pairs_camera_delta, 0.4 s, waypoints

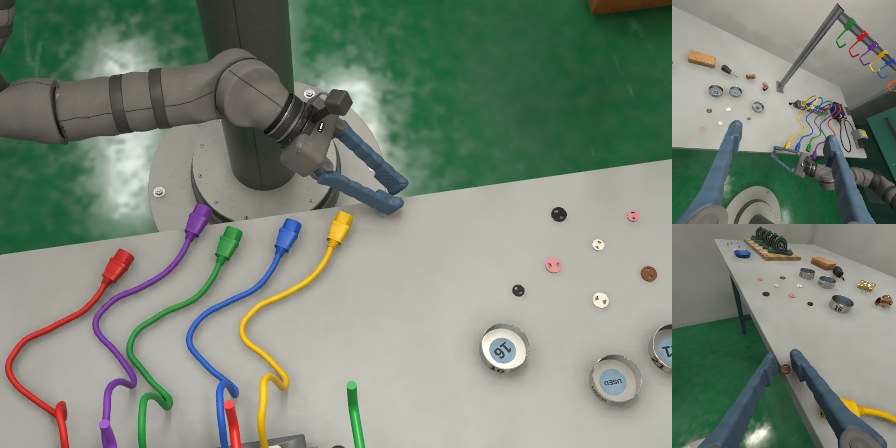R 75 -41 1267, 78 52 35, -22 75 -62, 20. L 232 -274 959, -26 94 22, -92 -17 -34, 124. Camera 1154, 0 -41 -91

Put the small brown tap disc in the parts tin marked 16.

R: position x=-2 y=+0 z=+1 rotation rx=-2.4 ry=-2.3 rz=-4.5 | L: position x=+0 y=+0 z=+0
